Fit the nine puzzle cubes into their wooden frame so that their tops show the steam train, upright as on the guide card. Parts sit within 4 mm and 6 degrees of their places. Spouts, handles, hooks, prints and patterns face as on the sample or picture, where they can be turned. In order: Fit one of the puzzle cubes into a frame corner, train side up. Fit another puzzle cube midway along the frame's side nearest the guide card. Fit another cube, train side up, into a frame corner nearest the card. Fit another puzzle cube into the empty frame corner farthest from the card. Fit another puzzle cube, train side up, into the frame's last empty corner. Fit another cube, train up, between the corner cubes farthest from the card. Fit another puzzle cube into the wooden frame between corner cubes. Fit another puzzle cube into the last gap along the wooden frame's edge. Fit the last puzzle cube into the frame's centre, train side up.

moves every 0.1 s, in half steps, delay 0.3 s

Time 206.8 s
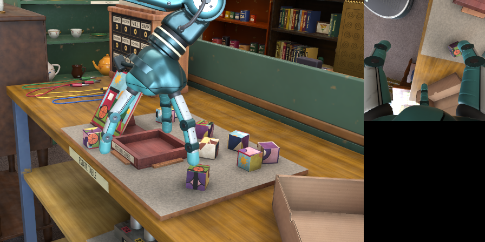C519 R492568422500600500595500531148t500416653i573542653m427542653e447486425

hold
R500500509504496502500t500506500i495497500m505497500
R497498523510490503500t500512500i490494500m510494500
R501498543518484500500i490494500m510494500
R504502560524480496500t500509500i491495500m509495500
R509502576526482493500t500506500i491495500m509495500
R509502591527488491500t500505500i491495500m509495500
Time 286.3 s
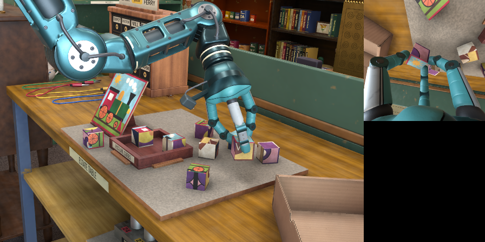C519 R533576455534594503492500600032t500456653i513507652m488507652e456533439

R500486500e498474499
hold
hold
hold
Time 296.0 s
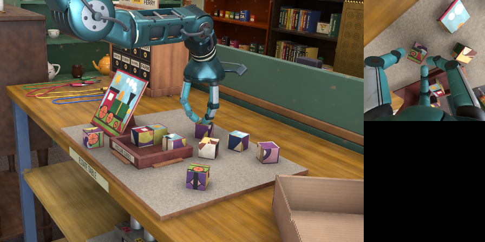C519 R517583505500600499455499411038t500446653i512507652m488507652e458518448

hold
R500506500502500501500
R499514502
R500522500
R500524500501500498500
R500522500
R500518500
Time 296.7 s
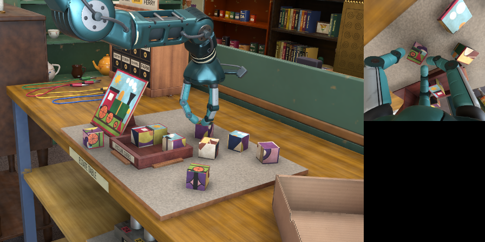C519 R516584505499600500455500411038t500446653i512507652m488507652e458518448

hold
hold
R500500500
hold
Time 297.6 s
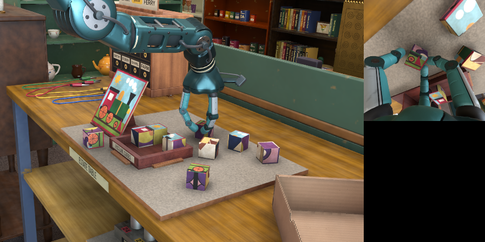C519 R517589505500600500455500411037t500447653i512507652m488507652e458518448

Rm501499500
Rm503499500
Ri499499500
Rm503498500
Ri498499500
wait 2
R500486500
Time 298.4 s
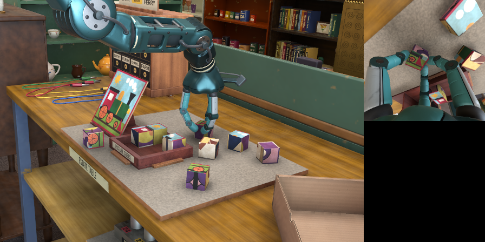C519 R516589505500600501455500411031t500456653i512507653m488507653e458518448

R498470499500498500500
R493452489500488500500
R482444475500478500500
R467454455500466500500
R456468440500458500500
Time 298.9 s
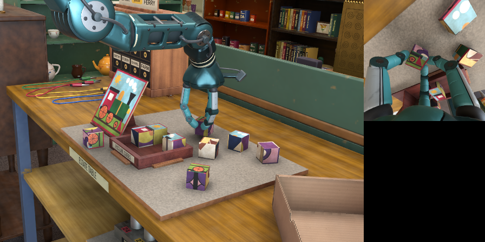C519 R516585505500600500456500410031t500456653i512507653m488507654e458519448

R453480435500452500500
R453486435499450502500
R453490435499450502500
R453492435499448502500
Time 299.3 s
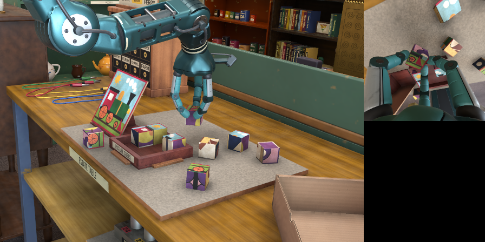C519 R509576495501600501481501402031t500456653i512507653m488507654e452524441

R453494435499448502500
R453496435499450502500
R451500433499454502500
R453506435499456502500
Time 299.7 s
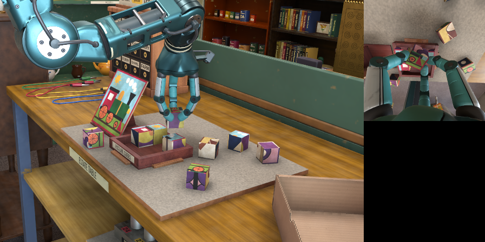C519 R499574481501600501518501402031t500456653i512507653m488507654e446528432

R463520448499466502500
R474534465499476502500
R487536484499486502500
R497530495
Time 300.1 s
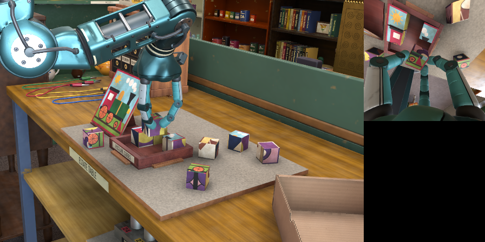C519 R489574468501600501549500413031t500456653i512507653m488507654e439530426

R501516498499498502500
R500506500
hold
hold
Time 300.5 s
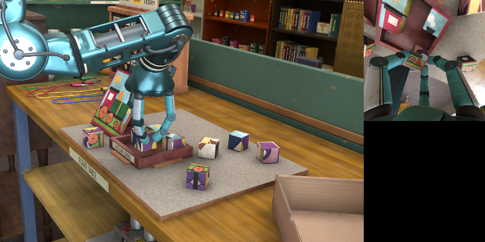C519 R487581464500600500556500417031t500456653i512507653m488507654e436531425

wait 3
R500502500498500499500
R499504502497502500500
R499506502
R500506500
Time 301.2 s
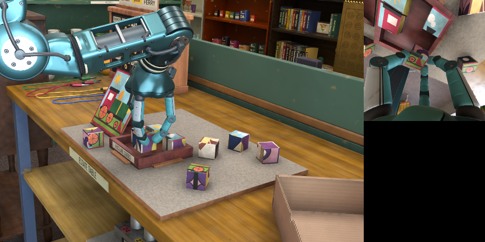C519 R487581464500600500556500417031t500456653i512507653m488507654e436531425

R500510500
R500514500
R500518500
R498518499
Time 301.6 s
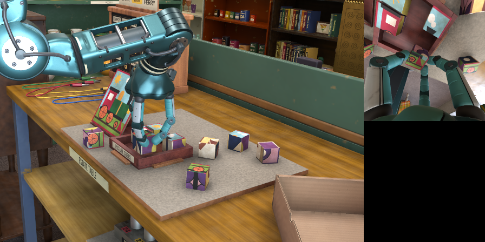C519 R487583465499600499556499417031t500456653i512507653m488507654e436531425

R498514499
R500510497
R501506496
R499502494
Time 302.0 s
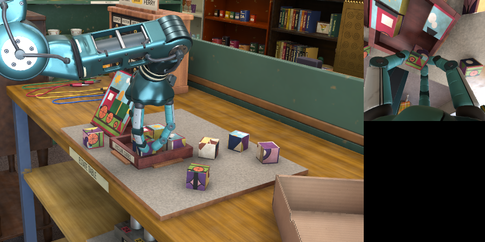C519 R487586465499600499556499417031t500456653i512507653m488507654e436531425

R501500496
hold
hold
Rt500490500i500500499m498501499
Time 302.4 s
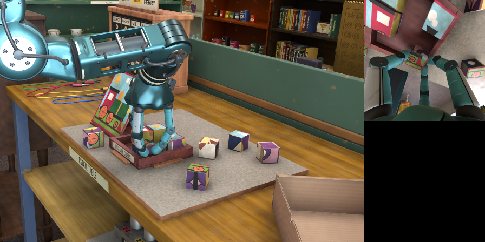C519 R487588464499600499556499417031t500456653i512507653m488507654e436531424

Rt500488501i501500499m497502500
Rt500488500i502501499
Rt500491499i501500500m499500500
Rt500499499m501499499
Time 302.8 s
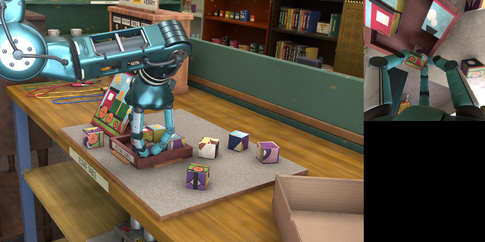C519 R487588463499600499556499417034t500452653i512507653m488507653e436531424

Rt500502499m502499499
Rt500504499
Rt500503500
hold
Ri499500500
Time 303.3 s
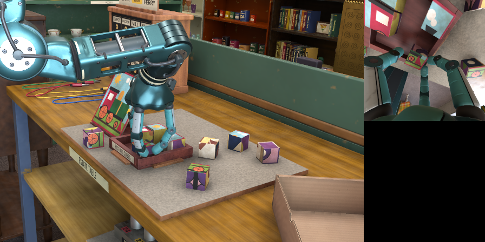C519 R487588463499600499556499417041t500443653i513507652m487508653e436531424

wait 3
R501498498
R500488497
R501478498
R500482500
hold
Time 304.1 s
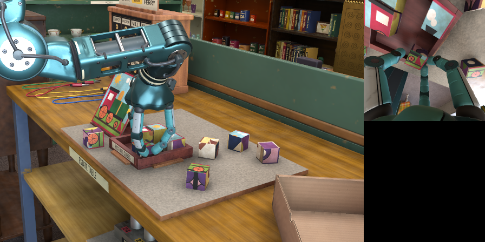C519 R487587463499600499556499417038t500446653i512507652m488507652e436531424

hold
hold
R500496500e500494500
R498482499e498480499
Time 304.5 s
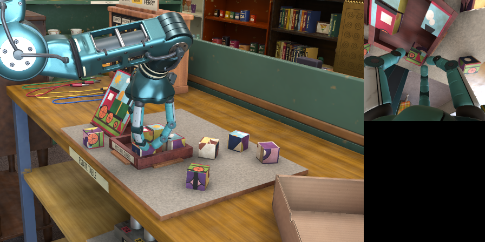C519 R487584463499600499556499417038t500446653i512507652m488507652e436531424

R498466499e498464499
R500454500e500456500
R500452500e500456500
R500458500e500458500
R500472500e500466500
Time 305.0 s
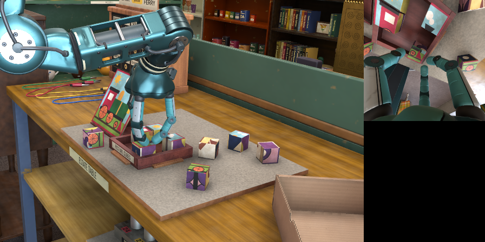C519 R487580463499600499556499417038t500446653i512507652m488507652e436527424

hold
hold
hold
hold
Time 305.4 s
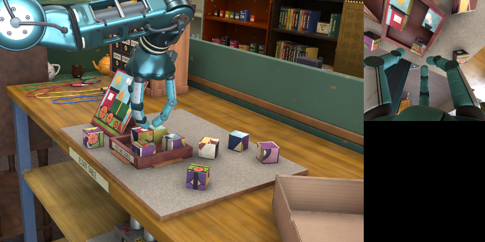C519 R487572463499600499556499417038t500446653i512507652m488507652e436519424

hold
R484502507506496502500
R466504516512490507500
R450508526522484511500
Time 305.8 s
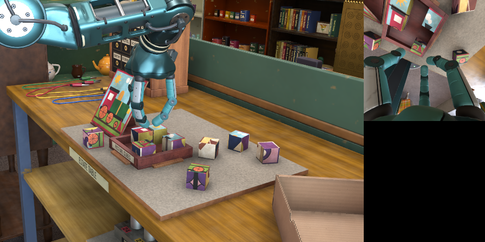C519 R487572463499600499556499417038t500446653i512507652m488507652e436518424

R438510531530480514500
R432510532537476515500
R433510533541474516500
R435512534544476513500
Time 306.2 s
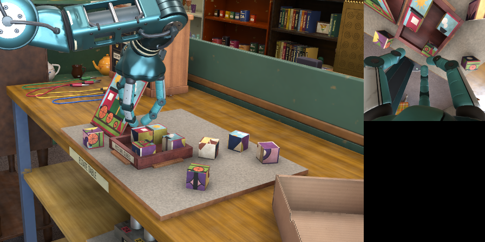C519 R479573468494599510562512422038t500446653i512507652m488507652e433519423

R433514533545476512500
R433514533545478512500
R436516533545480512500
R444520529538482511500
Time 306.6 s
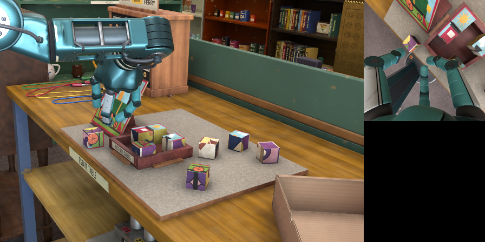C519 R464575475480591536572539442038t500446653i512507652m488507652e428519421

R458522522529484509500
R477524512517490504500
R493522505509494502500
R500514500
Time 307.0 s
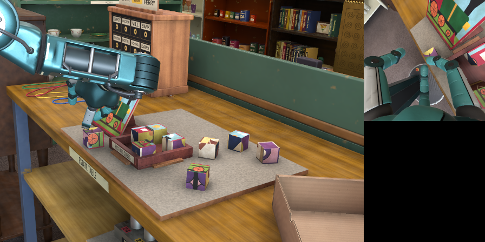C519 R451578482467575557575558467038t500446653i512507652m488507652e427520421

hold
hold
R500500500
Rt500512500i507504500
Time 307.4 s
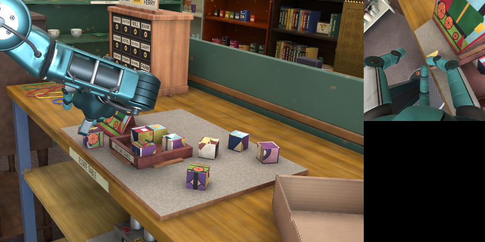C519 R449582484463571560575561474038t500446653i512507652m488507652e431519422

Rt500515502i507504499
Rt500512503i508505500
Rt500512502i510506501
Rt500514501i511506502
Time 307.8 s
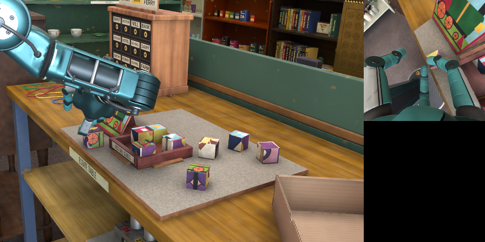C519 R449582484463571560575561474036t500451653i514508652m488507652e431519422

Rt500516499i511506501
Rt500517498i511506501
Rt500515497i511506500
Ri511506500
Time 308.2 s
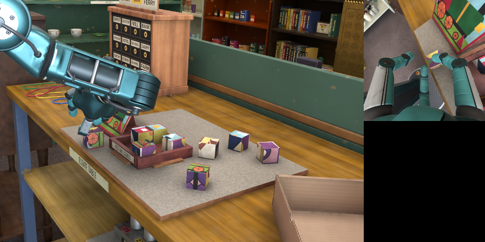C519 R449582484463571560575561474034t500468655i526515653m488507652e431519422

Ri511506499
Ri510506499
hold
hold
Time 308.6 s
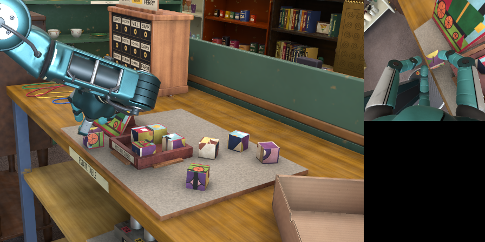C519 R449582484463571560575561474032t500485653i538522653m488507652e431519422

R500506500
R500514500
R502522501
R500526500
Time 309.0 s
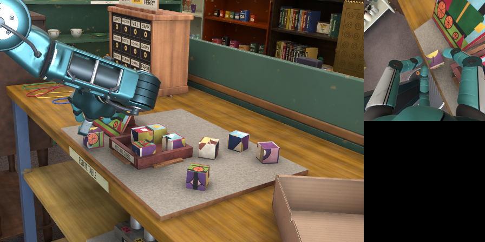C519 R449582484463571560575561474037t500486652i546526653m488507652e431519422

R500528500
R500528500500502500500
R500524500
R500518500500500500500
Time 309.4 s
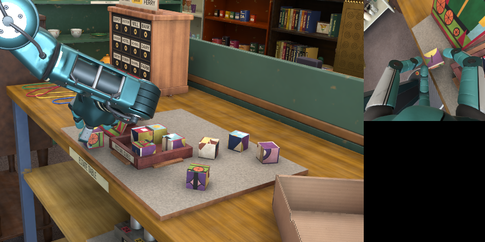C519 R449587484463571560575561474038t500486652i546527653m488507652e433519423

hold
hold
hold
hold
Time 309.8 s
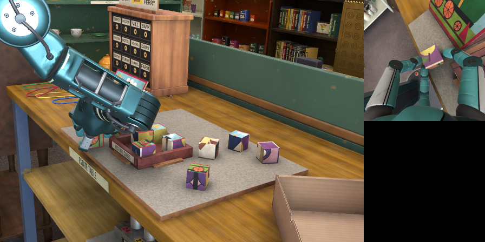C519 R449591484463571561574561474038t500486652i546527653m488507652e437518425

Ri493496500
hold
hold
Ri494497500
Ri494497500
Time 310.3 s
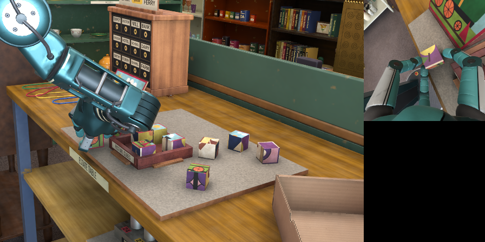C519 R449591484463571560575561474036t500486652i544525653m488507652e438518425

Ri494497500
hold
Ri495497499m501499500
Rt500501500
Rm502499500
Rt500502500
Rm502499499
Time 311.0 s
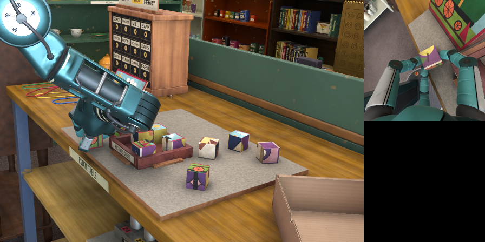C519 R449591484463571560575561474032t500486652i539522653m487507653e438518425

R500498500
R500488500501498498500
R500476500504496495500
R500470503510486482500
R499472507514474467500
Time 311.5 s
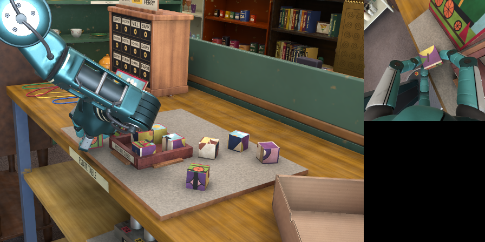C519 R449591484463571560575561474032t500486653i539522653m488507653e437518425

R500480513519466456500
R500490516520464451500
R500494518520462451500
R499496517520460451500
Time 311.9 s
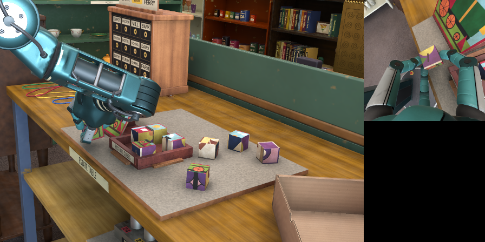C519 R449586484466572561584552485032t500486653i539522653m488507653e433519424

R499498517520460451500
R500500516520460451500
R500500516518460453500
R500500516518460453500
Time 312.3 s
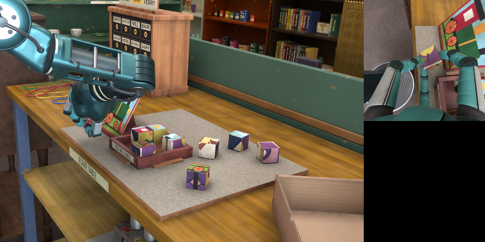C519 R450584488475573563597519516032t500486653i539522653m488507653e429519423

R500500516518458453500
R501500514517456454500
R501500514517456454500
R501500514517456454500
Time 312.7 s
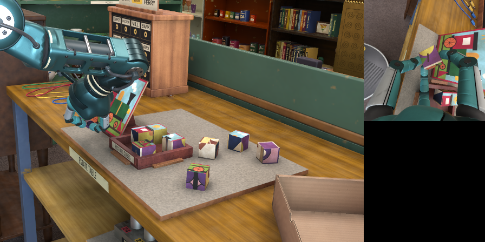C519 R450584492481572567588482544032t500486653i539522653m488507653e426520422

R501500514516456456500
R503500515514454455500
R501500514513454456500
R501500514513454456500
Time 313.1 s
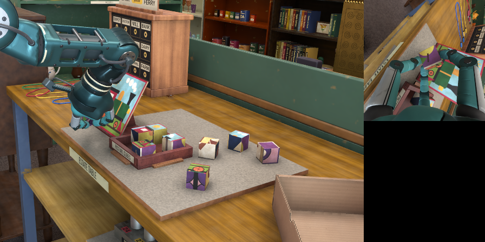C519 R450584495483569570558449564032t500486653i539522653m488507653e424520421

R501502514513454456500
R503502515512454455500
R503502515512454455500
R503502515510454456500
